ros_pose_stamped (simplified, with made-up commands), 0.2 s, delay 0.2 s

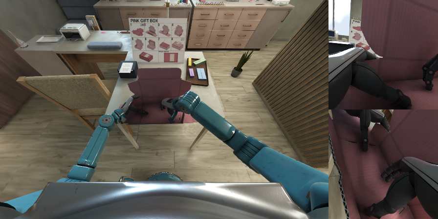R 481 -17 796, 1 1 -100, 80 60 1, 74, tips 15 0 124, 21 89 125, 4 88 124. L 537 118 802, 29 -81 -50, -92 -10 -38, 96, tips 32 9 124, 22 -106 124, 4 -102 125. Base. Head 0 56. Camera 146 0 1323, 56 0 -83, 0 -100 0
right_pose: {position: {x: 0.4808, y: -0.0172, z: 0.7963}, orientation: {x: 0.448, y: 0.894, z: 0.004, w: 0.001}}
right_gripper: {position: 0.0736}
right_thumb: {thumb_x: 0.0148, thumb_y: -0.0003, thumb_z: 0.1241}
right_index: {index_x: 0.0215, index_y: 0.0891, index_z: 0.1250}
right_middle: {middle_x: 0.0042, middle_y: 0.0875, middle_z: 0.1243}
left_pose: {position: {x: 0.5374, y: 0.1182, z: 0.8022}, orientation: {x: 0.580, y: -0.645, z: 0.461, w: 0.188}}
left_gripper: {position: 0.0960}
left_thumb: {thumb_x: 0.0321, thumb_y: 0.0090, thumb_z: 0.1236}
left_index: {index_x: 0.0221, index_y: -0.1063, index_z: 0.1240}
left_middle: {middle_x: 0.0042, middle_y: -0.1021, middle_z: 0.1255}
base: {forward: 0.0000, left: 0.0000, turn_left: 0.000}
head: {pan: 0.001, tilt: 0.976}

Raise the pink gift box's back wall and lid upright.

right_pose: {position: {x: 0.4802, y: -0.0202, z: 0.7814}, orientation: {x: 0.449, y: 0.893, z: -0.003, w: -0.001}}
right_gripper: {position: 0.0705}
right_thumb: {thumb_x: 0.0154, thumb_y: 0.0050, thumb_z: 0.1248}
right_index: {index_x: 0.0212, index_y: 0.0898, index_z: 0.1252}
right_middle: {middle_x: 0.0038, middle_y: 0.0897, middle_z: 0.1249}
left_pose: {position: {x: 0.5376, y: 0.1162, z: 0.7908}, orientation: {x: 0.580, y: -0.648, z: 0.461, w: 0.176}}
left_gripper: {position: 0.0850}
left_thumb: {thumb_x: 0.0154, thumb_y: 0.0015, thumb_z: 0.1255}
left_index: {index_x: 0.0209, index_y: -0.0993, index_z: 0.1260}
left_middle: {middle_x: 0.0042, middle_y: -0.0996, middle_z: 0.1255}
base: {forward: -0.0001, left: 0.0000, turn_left: 0.000}
head: {pan: -0.001, tilt: 0.976}
